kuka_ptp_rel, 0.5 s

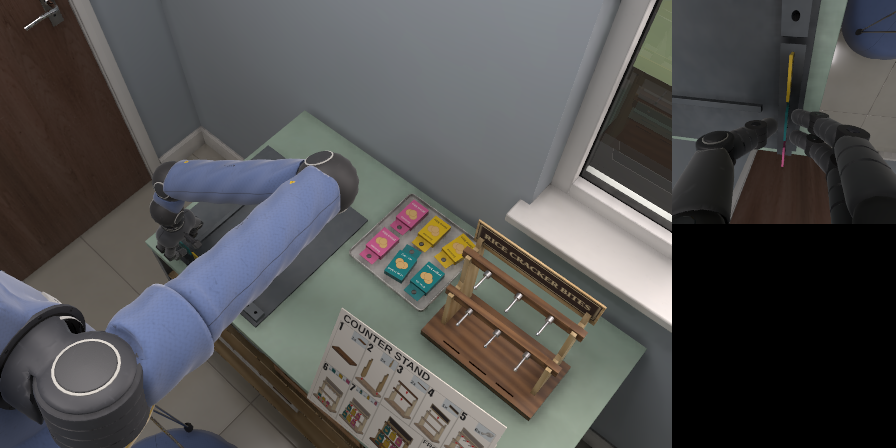R joints 76 6 -117 102 -52 -29 11, 560 196 69, 14 21 -97, -97 21 -10, 16, tips 0 -20 177, 15 19 178, -15 19 179. Torso joints 905. Base. Camera 18 -694 1620, 43 31 -85, 52 -85 -4

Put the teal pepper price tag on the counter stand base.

PTP_REL {A1 -0.61, A2 -0.16, A3 -0.23, A4 -0.79, A5 0.53, A6 -0.18, A7 -0.70}
GRIP(13.6)
SET_thumb({thumb_x 0.0, thumb_y 2.1, thumb_z 0.0})
SET_index({index_x 0.0, index_y -2.5, index_z 0.0})
SET_middle({middle_x 0.0, middle_y -2.5, middle_z 0.0})
